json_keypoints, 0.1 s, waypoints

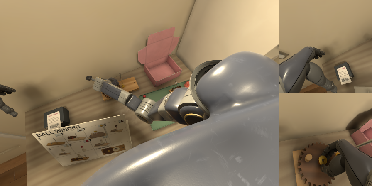R 566 -91 63, 5 13 -99, 56 -82 -8, 19, tips 11 29 124, 24 65 125, 5 60 124, -10 40 61, -21 40 55. L 507 290 391, 0 0 -100, -100 0 0, 96, tips 15 12 123, 21 -106 124, 4 -106 125, -13 -107 122, -28 -104 102. Base. Head -33 62. Camera 86 -34 796, 39 -26 -88, -55 -84 0
{"right": {"points": [560.0, -107.3, 181.3, 555.4, -75.2, 64.1, 577.3, -107.3, 61.0], "thumb": [11.5, 28.7, 123.7], "index": [24.3, 65.1, 125.2], "middle": [5.4, 60.3, 123.6], "ring": [-9.6, 40.0, 60.6], "little": [-21.2, 39.7, 54.9]}, "left": {"points": [507.5, 289.8, 510.6, 449.3, 289.7, 390.7, 565.3, 289.7, 390.5], "thumb": [15.1, 12.0, 123.1], "index": [21.1, -105.7, 124.2], "middle": [4.0, -106.2, 125.3], "ring": [-12.5, -106.9, 121.5], "little": [-28.1, -104.4, 102.2]}, "base": [0.0, 0.0, 0.000], "head": [-0.577, 1.081]}

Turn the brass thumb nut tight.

{"right": {"points": [555.8, -100.4, 182.5, 568.3, -79.1, 64.4, 569.9, -103.7, 62.7], "thumb": [18.0, 45.4, 119.4], "index": [22.7, 57.7, 123.3], "middle": [5.4, 57.6, 122.5], "ring": [-9.6, 40.1, 58.4], "little": [-21.3, 41.0, 52.6]}, "left": {"points": [508.5, 289.4, 510.2, 450.3, 289.3, 390.3, 566.3, 289.3, 390.1]}, "base": [-0.3, 0.4, 0.000], "head": [-0.567, 1.078]}
